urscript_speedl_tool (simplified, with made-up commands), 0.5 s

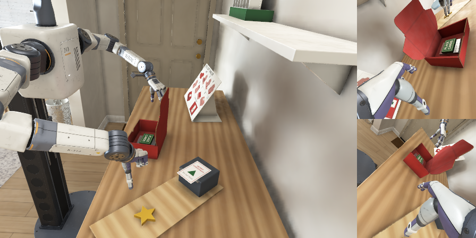R -126 577 647, 17 99 -3, 14 0 99, 96, tips 11 -16 121, 22 113 121, 4 115 124, -10 43 56, -22 42 51. L -91 539 1232, 15 98 -10, -64 17 75, 96, tips 15 12 122, 23 -106 124, 6 -107 126, -10 -40 66, -21 -39 60. Camera 1485, 3 46 89, 100 -6 0

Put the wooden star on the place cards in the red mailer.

right: speedl(in_tool([-0.113, -0.183, 0.068, -0.08, 0.00, -0.40]), a=5)
right: rq_move(0)
right: set_thumb([0.000, 0.000, 0.000])
right: set_index([0.000, 0.000, 0.000])
right: set_middle([0.000, 0.000, 0.000])
right: set_ring([0.000, 0.000, 0.000])
right: set_little([0.000, 0.000, 0.000])
left: speedl(in_tool([0.000, 0.000, 0.000, 0.00, 0.00, 0.00]), a=5)
left: rq_move(1)
left: set_thumb([0.000, 0.000, 0.000])
left: set_index([0.000, 0.000, 0.000])
left: set_middle([0.000, 0.000, 0.000])
left: set_ring([0.000, 0.000, 0.000])
left: set_little([0.000, 0.000, 0.000])
